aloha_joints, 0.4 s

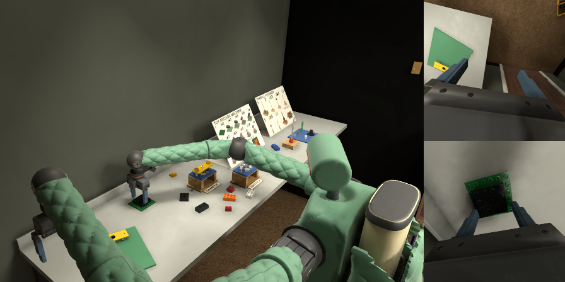R joints 94 5 -92 64 94 -89 -35, 912 161 44, 0 0 -100, -100 -6 0, 72. L joints 12 114 1 100 115 -98 10, 564 696 317, 0 0 -100, 0 100 0, 110. Torso joints 496. Base. Camera -234 1013 1009, 57 -70 -43, -77 -64 2
[0.209, 1.981, 0.013, 1.747, 2.006, -1.712, 0.168, 1.00, 1.636, 0.087, -1.611, 1.111, 1.642, -1.557, -0.607, 0.66, 0.496, 0.000, 0.000, 0.000]

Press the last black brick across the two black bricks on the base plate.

[0.209, 1.979, 0.011, 1.748, 2.004, -1.710, 0.169, 1.00, 1.675, 0.229, -1.597, 1.380, 1.666, -1.581, -0.439, 0.43, 0.498, 0.000, 0.000, 0.000]
